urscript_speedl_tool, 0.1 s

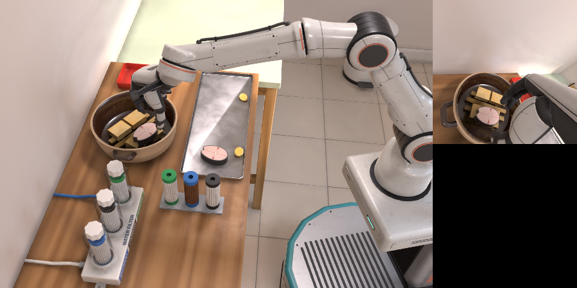R -174 910 930, -1 100 0, -56 -1 83, 67, tips 21 22 177, 34 111 178, 9 111 178, -14 57 93, -30 55 85. Base. Camera 1048, 1 74 67, 100 -1 0

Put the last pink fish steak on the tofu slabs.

speedl(in_tool([-0.129, -0.134, -0.042, 0.02, 0.02, 0.72]), a=5)
rq_move(129)
set_thumb([0.000, 0.000, 0.000])
set_index([0.000, 0.000, 0.000])
set_middle([0.000, 0.000, 0.000])
set_ring([0.000, 0.000, 0.000])
set_little([0.000, 0.000, 0.000])
set_base([0.000, 0.000, 0.00])
